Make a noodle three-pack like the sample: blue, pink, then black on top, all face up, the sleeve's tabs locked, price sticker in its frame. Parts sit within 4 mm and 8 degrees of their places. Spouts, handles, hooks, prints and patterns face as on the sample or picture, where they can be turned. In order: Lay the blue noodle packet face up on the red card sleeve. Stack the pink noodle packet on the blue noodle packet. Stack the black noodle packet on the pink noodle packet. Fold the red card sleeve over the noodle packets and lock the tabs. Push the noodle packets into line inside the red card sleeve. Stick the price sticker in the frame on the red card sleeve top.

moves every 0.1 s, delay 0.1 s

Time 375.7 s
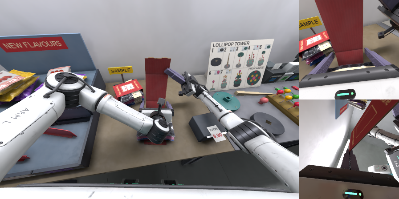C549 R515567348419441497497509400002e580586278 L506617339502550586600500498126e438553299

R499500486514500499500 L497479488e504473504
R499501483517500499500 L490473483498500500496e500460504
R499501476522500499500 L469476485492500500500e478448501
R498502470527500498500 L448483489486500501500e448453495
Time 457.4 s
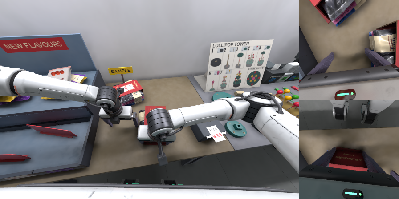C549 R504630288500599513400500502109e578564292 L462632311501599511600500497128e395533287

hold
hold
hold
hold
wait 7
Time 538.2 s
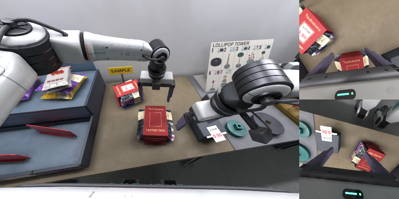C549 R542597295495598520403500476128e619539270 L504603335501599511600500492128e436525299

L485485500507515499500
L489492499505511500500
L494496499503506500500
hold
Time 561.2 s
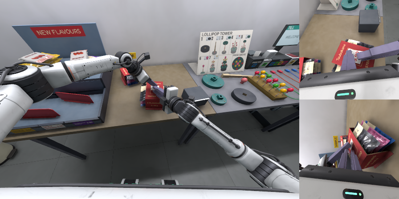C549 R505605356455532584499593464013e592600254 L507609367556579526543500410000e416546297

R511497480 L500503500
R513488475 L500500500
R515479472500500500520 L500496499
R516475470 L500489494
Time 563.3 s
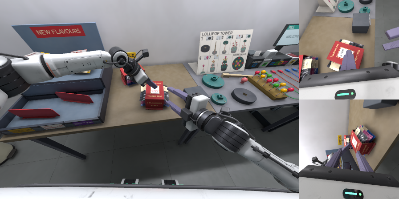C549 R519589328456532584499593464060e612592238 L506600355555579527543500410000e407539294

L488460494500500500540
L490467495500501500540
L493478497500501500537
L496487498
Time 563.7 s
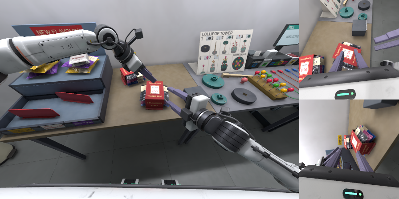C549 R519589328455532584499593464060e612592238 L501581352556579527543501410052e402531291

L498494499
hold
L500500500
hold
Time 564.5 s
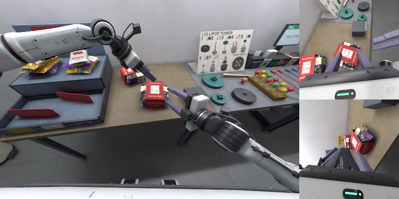C549 R519589328456532584499593464060e612592238 L500579352556579526543500410060e401530290

hold
hold
hold
hold
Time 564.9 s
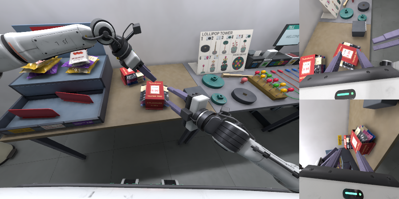C549 R519589328456532584499593464060e612592238 L500579352556579526543500410060e401530290

done
